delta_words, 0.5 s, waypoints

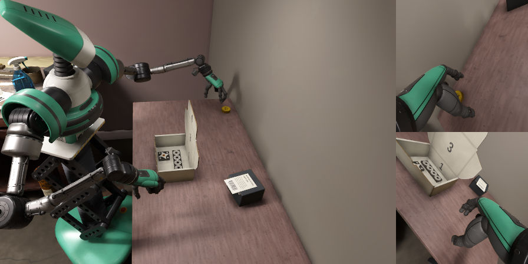R -133 813 651, 1 100 2, 86 -2 51, 60, tips 14 9 124, 23 85 125, 6 84 125, -10 40 66, -22 39 60. L 141 817 1329, 2 100 -1, -90 2 43, 84, tips 15 3 124, 23 -96 127, 6 -97 126, -10 -40 67, -22 -39 60. Base. Camera 1805, 4 63 78, 100 -6 0

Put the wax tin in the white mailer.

Rt500500500i500500500m500500500r500500500l500500500 L right 18 down 6 away 15 ccw 20 tipright 4 close 2t500499500i500493498m500502500r500500499l501500500 B500500500
